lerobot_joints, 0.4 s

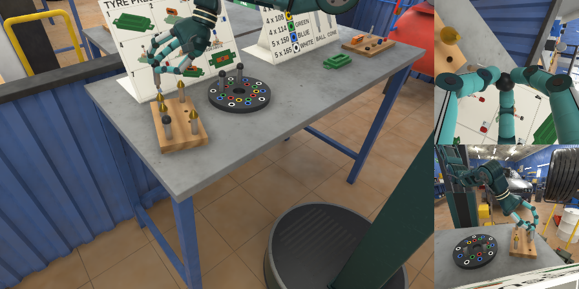R joints -39 24 74 26 -85 8, 480 423 157, 48 67 -57, 73 6 68, 17, tips 0 -17 153, 12 7 152, -17 10 153. Torso joints 845. Base. Camera -159 685 464, 61 -43 -66, -58 -81 -1
{"j1.pos": -38.6, "j2.pos": 24.1, "j3.pos": 74.4, "j4.pos": 25.8, "j5.pos": -85.1, "j6.pos": 8.5, "grip.pos": 12, "thumb_x.pos": 0.0, "thumb_y.pos": -17.4, "thumb_z.pos": 152.6, "index_x.pos": 12.1, "index_y.pos": 7.0, "index_z.pos": 151.6, "middle_x.pos": -17.0, "middle_y.pos": 9.8, "middle_z.pos": 152.8, "t1.pos": 845.0, "forward.pos": 0.0, "left.pos": 0.0, "turn_left.pos": 0.0}

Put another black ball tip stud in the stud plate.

{"j1.pos": -38.5, "j2.pos": 12.1, "j3.pos": 99.8, "j4.pos": 22.8, "j5.pos": -94.0, "j6.pos": 23.6, "grip.pos": 2, "thumb_x.pos": 0.0, "thumb_y.pos": -5.7, "thumb_z.pos": 147.6, "index_x.pos": 0.2, "index_y.pos": 0.1, "index_z.pos": 144.7, "middle_x.pos": -2.1, "middle_y.pos": -0.2, "middle_z.pos": 144.9, "t1.pos": 845.0, "forward.pos": 0.0, "left.pos": 0.0, "turn_left.pos": 0.0}
